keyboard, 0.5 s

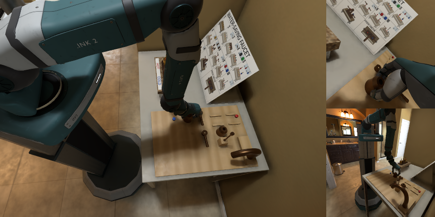R 146 727 344, 0 100 0, 98 0 22, 37, tips 15 20 125, 24 72 126, 6 71 125. Base. Camera 772, 2 88 47, 100 -2 0

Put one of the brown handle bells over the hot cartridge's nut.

> a1 r25 w4 x18 thumb 1 13 -3 index -1 -8 -2 middle 0 -7 -2
